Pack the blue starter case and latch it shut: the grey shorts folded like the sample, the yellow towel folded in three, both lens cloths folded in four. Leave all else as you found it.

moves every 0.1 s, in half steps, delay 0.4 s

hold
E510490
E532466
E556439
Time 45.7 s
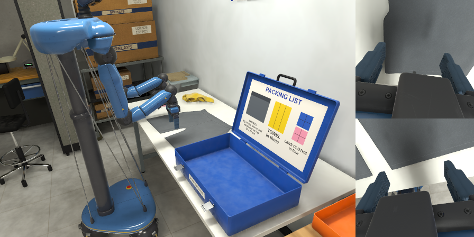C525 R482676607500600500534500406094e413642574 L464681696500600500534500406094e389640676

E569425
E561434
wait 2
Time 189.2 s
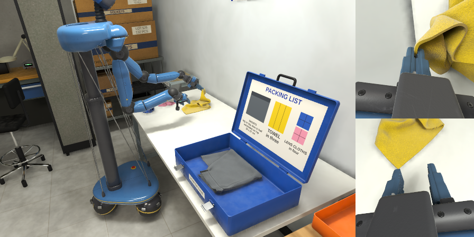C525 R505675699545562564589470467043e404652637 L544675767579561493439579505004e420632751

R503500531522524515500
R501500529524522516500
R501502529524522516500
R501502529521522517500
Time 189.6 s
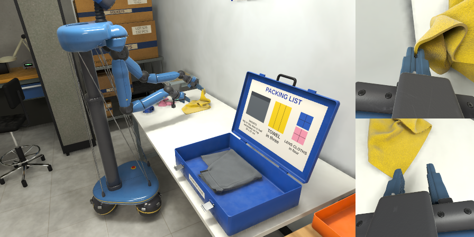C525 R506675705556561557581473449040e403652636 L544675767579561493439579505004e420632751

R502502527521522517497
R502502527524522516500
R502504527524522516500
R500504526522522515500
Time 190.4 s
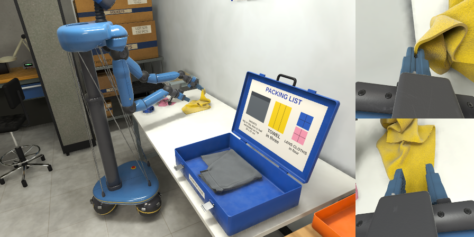C525 R507676718561556556558517420037e407653639 L544675767579561493439579505004e420632751

R502506527522522515500
R504506527522522515500
R504506527524522516497
R504506527524522516497
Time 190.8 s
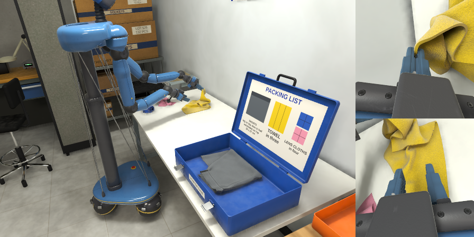C525 R508677724563555555542536417037e409652640 L544675767579561493439579505004e420632751

R503508529524522516500
R504508532524520516500
R506508533524520516500
R508510533524520514500
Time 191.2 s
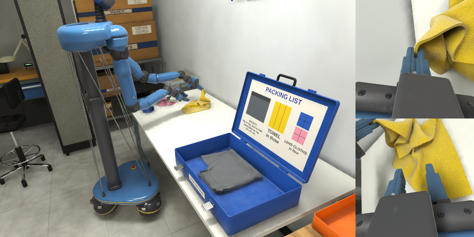C525 R509679730566553554523554419037e411652643 L544675767579561493439579505004e420632751

R506514533524520514500
R509514532524522514500
R508516533526522515500
R510518534526520515497
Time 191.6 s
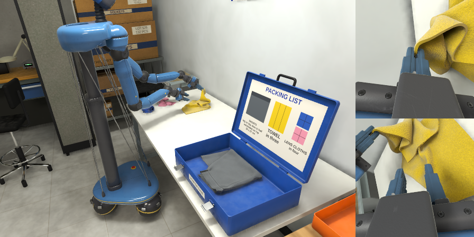C525 R510681738568551552500571430034e416651649 L544675767579561493439579505004e420632751

R510520534525520512500
R510520534524520514500
R509520536524520514500
R511518532523518512500
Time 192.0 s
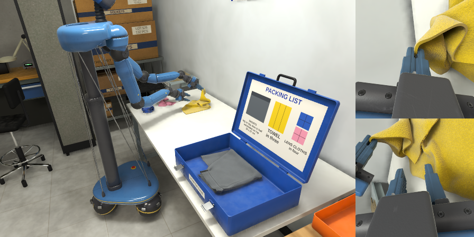C525 R512685746571549551481582446034e420650654 L544675767579561493439579505004e420632751

R508518527519516512500
R505512519514512508500
R503506510509508506500
R501502503
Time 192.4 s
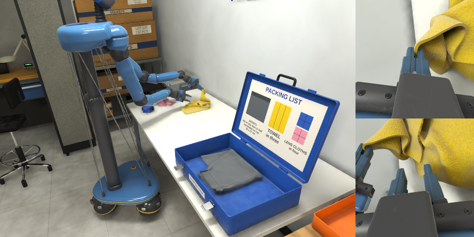C525 R514689752573547549468587464031e423648660 L544675767579561493439579505004e420632751

R500500500
hold
hold
hold
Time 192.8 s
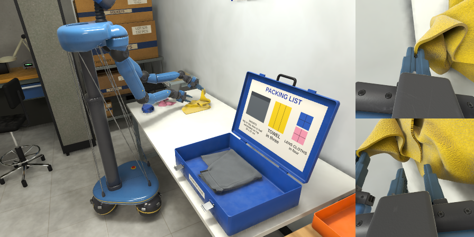C525 R516691756574547547460588475031e426646665 L544675767579561493439579505004e420632751

R500506500e500506500 L500498500e500506500
R500514500e500516500 Le498516499
R500522500e500524500 Le498526499
R500526500e498528499 Le498530499
R500526500e498528499 Le500528500
R500520500e498520499 L500500500
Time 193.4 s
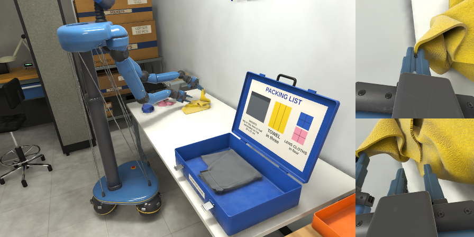C525 R516693756574547547460588475031e426648665 L544675767579561493439579505004e420634751

Re498510499
hold
R498500499
hold
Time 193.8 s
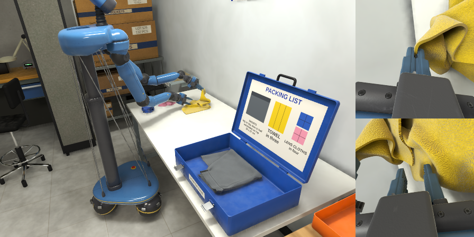C525 R516698756574547547460588475031e426652665 L544675767579561493439579505004e420639751

hold
R503500499
R504500500500500500497
R511502500 L500496500
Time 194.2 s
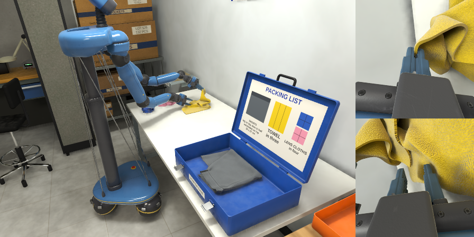C525 R516699756574547547460588475031e426654665 L544675767579561493439579505004e420640751

R515502500501500498496 L499494502
R519502501 L499494502
R518502503 L499494502
R519502506 L501492503
R519504506500500500497 L501490503
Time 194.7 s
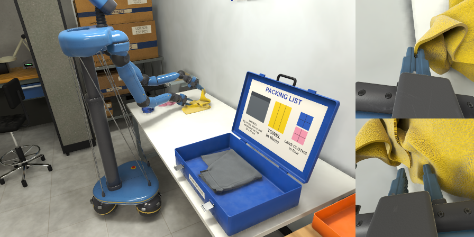C525 R517699756574547547460588475027e427653666 L544675767579561493439579505004e420640751

R519502506 L501488503
R519502507 L500488504
R517502511 L500488504
R516502513 L500486504
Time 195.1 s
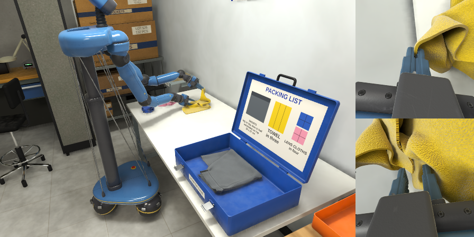C525 R522700757575546547461589475024e430651669 L544673767579561493439579505004e420640752

R516502513 L501488503
R516502513 L501490503
R516500513 L501492503
R514500514 L501494503
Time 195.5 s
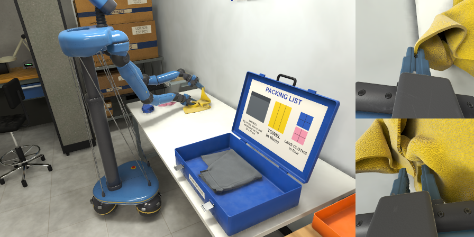C525 R525701759575546547461589475024e433649672 L544671768579561493439579505004e420640752

R513500516 L501494503
R510500517
R509500516 L499496502
R507498516
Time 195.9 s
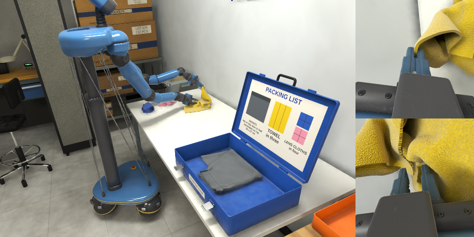C525 R529701762575546547461589475024e438645677 L544669769579561493439579505004e421639752

R504498512
R501500507
hold
R499498502
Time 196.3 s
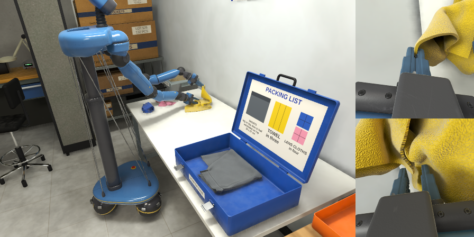C525 R531701766575546547461589475024e441641682 L544668769579561493439579505004e421639753

hold
hold
R497502497
R494504493 L500498500
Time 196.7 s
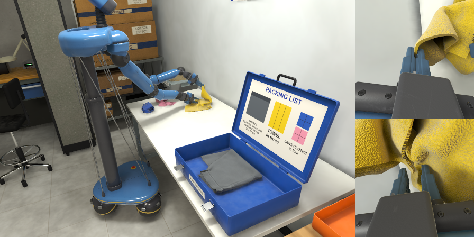C525 R532701767575547547461589475024e442640683 L544668769579561493439579505004e421639753

R488504487499500502500
R482504480
R477502476
R474502472
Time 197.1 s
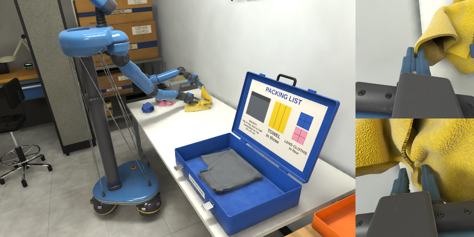C525 R531701767575546547461589475024e441640682 L544668769579561493439579505004e421639753

R473502470
R471502469
R471502469
R473502470
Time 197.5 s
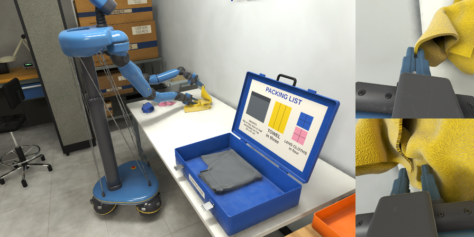C525 R527701763574547547460588475024e437645677 L544668769579561493439579505004e421639753

R473502470
R474502468
R474502468
R474502468
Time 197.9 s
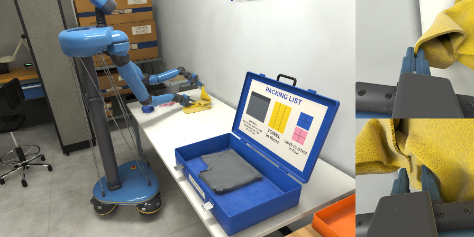C525 R521701755574547547460588475024e429652667 L544668769579561493439579505004e421639753

R474502468
R476502469
R475502471
R474502468
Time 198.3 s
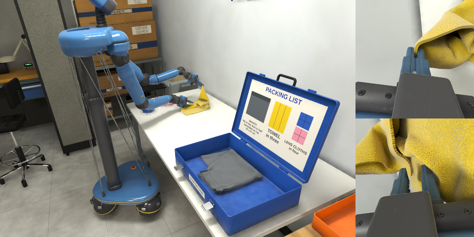C525 R516701749574547547460588475024e424655661 L544668769579561493439579505004e421639753

R474502468
R476502469
R479502472
R482502475
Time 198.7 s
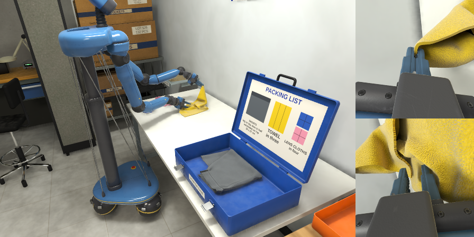C525 R510701743574547548460588475024e419658654 L544668769579561493439579505004e421639753

R486502481
R492502488
R496502494
hold
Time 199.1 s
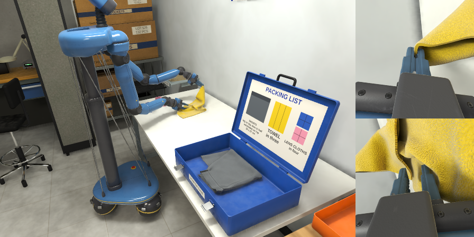C525 R505701736574547547460588475024e412659646 L544668769579561493439579505004e421639753

hold
R501500498497498501500 L500500500
R500496500493496501500
R502490501486492503500 L499500502
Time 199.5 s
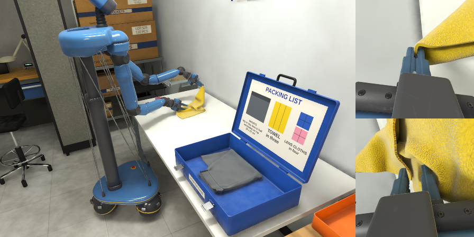C525 R504701735574547547460588475024e411660645 L544668769579561493439579505004e421639753

R503486503480488503503 L499500504
R504480506475486503500 L498500506
R504478506473484504500 L497500507
R504478506473484504500 L497498507
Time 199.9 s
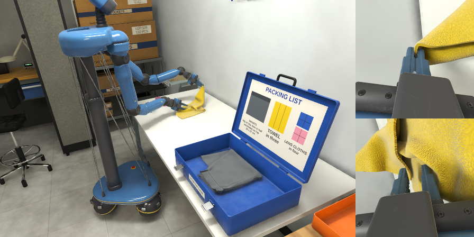C525 R504700735572551547460586468024e412660645 L544668769579561493439579505004e421639753

R504482506471484503500 L498498506
R506482507471482503500 L499500504
R506486507473482504503 L498500506
R506490507473484504500 L498500506
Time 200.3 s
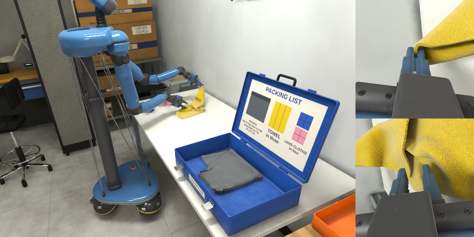C525 R505696736566561544463577447027e415659649 L544668771579561493439579505004e421639753

R506494507471484503500 L498500506
R505496509473480504500 L498500506
R506500511475478507500 L496498505
R506502511479476509500 L496498505
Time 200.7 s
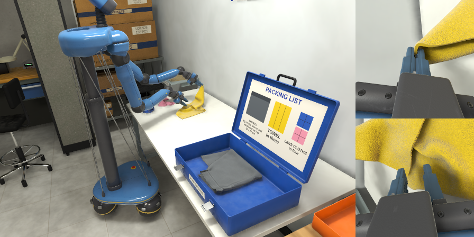C525 R506693737559572538470562428030e420657654 L543668772579561493439579505004e421639754

R507502509480476507503 L498500506
R508500512480474507500 L498498506
R508502512481474510500 L498498506
R508502512481474510500 L497500507
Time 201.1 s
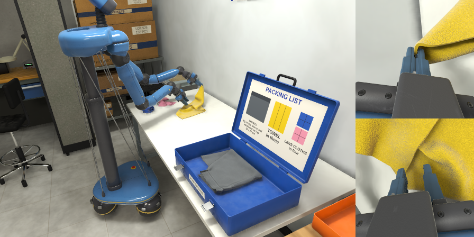C525 R507693739551580532480548414030e424656660 L543668773579561493439579505004e420639754

R507502514481474510504 L496500505
R509500515481474510500 L496498505
R511500515479476509500 L496498505
R511500515480476507500 L496498505
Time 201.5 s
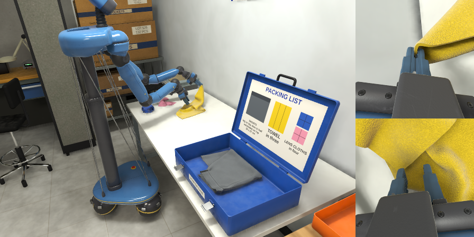C525 R509694742538588528497531405033e433651667 L542668774579561493439579505004e420639755

R510500517482474508500 L496500505
R513502516481474510500 L497500503
R513500516481474510503 L497500503
R511500515482478508500 L496500505
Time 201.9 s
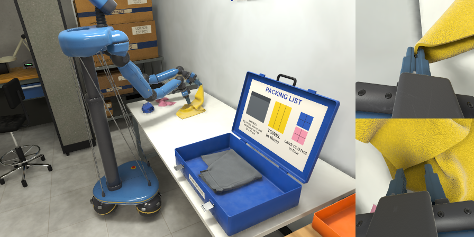C525 R512694746528594520515517403034e441644675 L541668776579561493439579505004e419640755

R510498513485480505500
R507498509490486504500 L497498503
R504498506495492502500
hold
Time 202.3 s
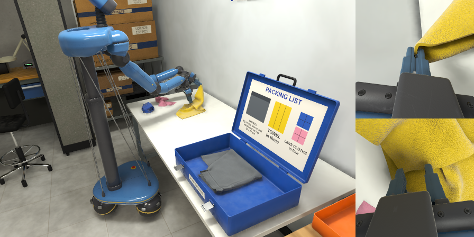C525 R515694749518598511533504406037e449634684 L541668776579561493439579505004e419640755

L500500500
R500500500500500500500
hold
hold
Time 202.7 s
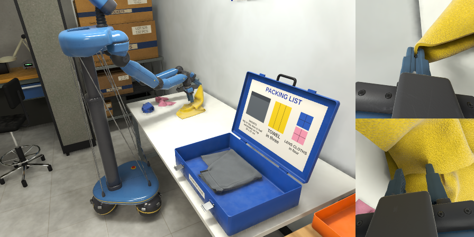C525 R516694751516598507540500408037e452629688 L540668777579561493439579505004e419640756

R498500499
R498506499 L498498499
R498514499e502514501 Le502514501
R500522500e502526501 Le504524501
R500524500e500528500 Le504526501
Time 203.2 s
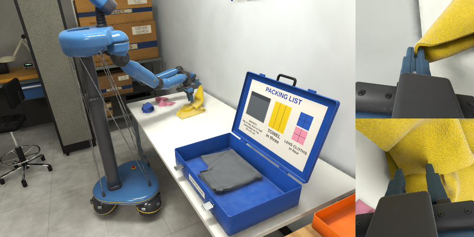C525 R516694751516598507540500408037e452629688 L540668777579561493439579505004e419640756

R500520500e500522500 L502498501e504520501
R500512500e500514500 Le504512501
hold
hold
